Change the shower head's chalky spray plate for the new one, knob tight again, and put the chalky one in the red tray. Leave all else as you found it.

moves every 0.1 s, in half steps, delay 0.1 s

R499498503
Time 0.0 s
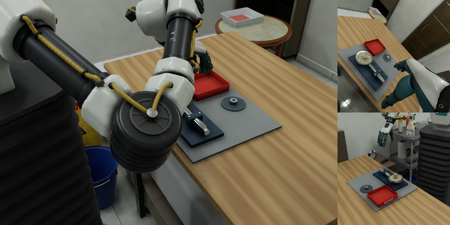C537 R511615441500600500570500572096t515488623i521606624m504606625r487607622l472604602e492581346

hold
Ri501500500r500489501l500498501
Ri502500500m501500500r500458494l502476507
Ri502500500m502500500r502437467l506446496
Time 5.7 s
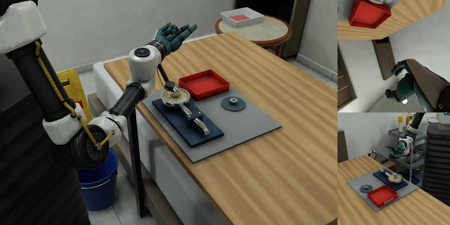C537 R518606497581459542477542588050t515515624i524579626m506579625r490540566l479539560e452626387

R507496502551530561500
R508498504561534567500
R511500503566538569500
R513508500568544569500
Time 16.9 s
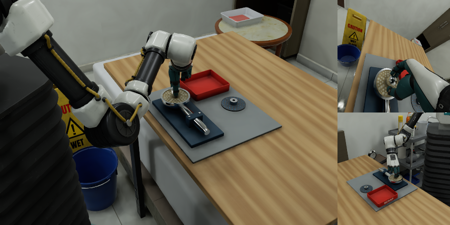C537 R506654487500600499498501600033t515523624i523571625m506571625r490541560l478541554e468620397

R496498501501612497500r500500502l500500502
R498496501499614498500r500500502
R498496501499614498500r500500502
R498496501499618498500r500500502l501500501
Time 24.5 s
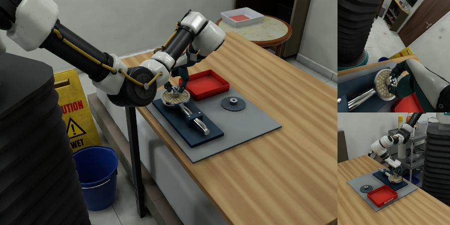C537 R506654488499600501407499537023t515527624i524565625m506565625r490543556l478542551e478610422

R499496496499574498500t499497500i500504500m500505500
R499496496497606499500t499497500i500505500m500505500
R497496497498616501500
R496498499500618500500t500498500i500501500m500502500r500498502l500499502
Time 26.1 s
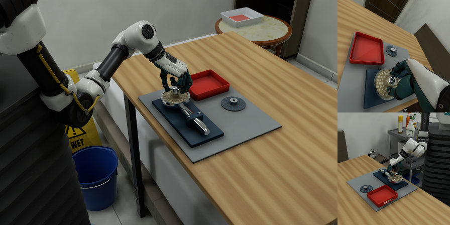C537 R506654488499600501598502482034t515522624i524571625m507571625r490540566l478539559e437627426

R497496499497606497500t500505500i500495500m500495500
R497494499495558497500t501502499i499498499m500499499
R497494499497520499500t503510497i499496498m500497498r500500499l501501499
Rt503517495i498492498m499494497r500500497l501501497
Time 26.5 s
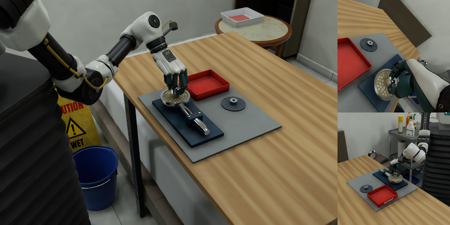C537 R506654488500600500572500431025t514527625i524565626m507567625r490540566l478539559e441620441

Rt504520494i498491497m499492497
R497496499500494500500t503518495i498491498m499493498r500500497
R497496499501454502500t503518494i499490497r500500497l500500498
R497496497501408502500t502513496i499493498m500496499l500500498
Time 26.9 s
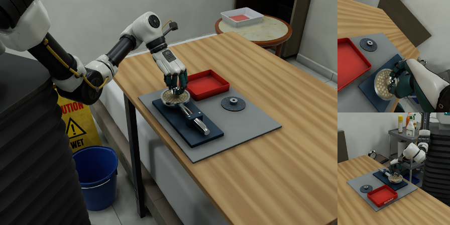C537 R506654488500600500574500433022t515529624i524565625m506566624r490540562l479540556e441620441

R497496497500380500500t501512497r500500497l500501498
R497496499501374497500t500513497r500500497l500501498
R497496499501372497500t499515496i499491498m501495499l500501498
R497496499502372499500t499517495i499490497m500495498r500501498l500501498
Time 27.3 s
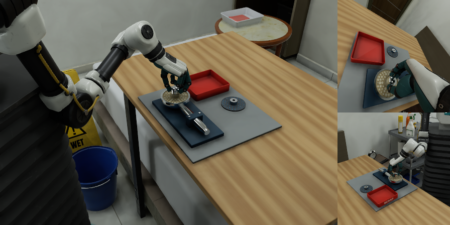C537 R506654488500600500600500507022t516528624i524565625m506566625r490540559l479541553e436627426

R497496499502376499500t500518494m500494498l500501498
R498496501502382499500r500501499
R498494501500388500500i498490497r500501499
R498494501501392502500
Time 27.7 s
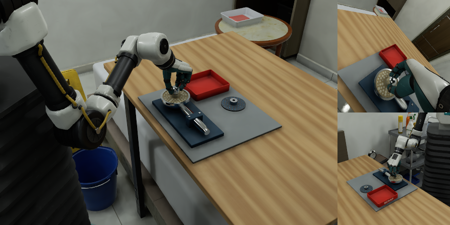C537 R506654487501600500561500580022t515529624i525565625m506566625r490541557l478542551e448628406

R498494501501392502500
R498494501501392502500t500517495r499501499
R498494501501390502500
R498494501501386504500
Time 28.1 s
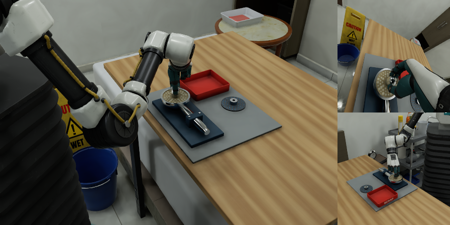C537 R506654487501600499490501599022t515529624i524565625m506566625r490542556l478542551e468620397

R500494500501384504500
R498494501501384502500
R498494501500380500500t501514496i499492498m500495498r500501500
R496494501500410500500t500507498i499496499m500498499
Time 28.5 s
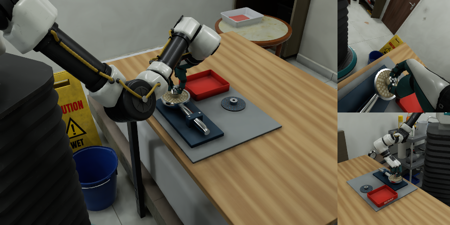C537 R507654487500600500421500561022t514529624i524565625m506566625r490542556l478542551e477613411

R496494501501460502500t500499500i500501500m500501500r500499500
R497494499500524500500t500498500i500503500m500503500r500499500
R497496497499578498500t499497500i500505500m500505500
R497496497497608499500t499497500
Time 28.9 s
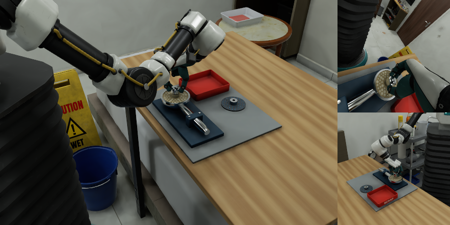C537 R507653488500600500410499543026t515526624i524567625m506567625r490542556l478542551e478610422

R497496497500618500500m500502500
R496498501500618500500t500498500i500501500r500500503l500499503
R496498501502616499500i500501500r500499504
R497498503502614499500t501499500m500501501r500497504l501498506
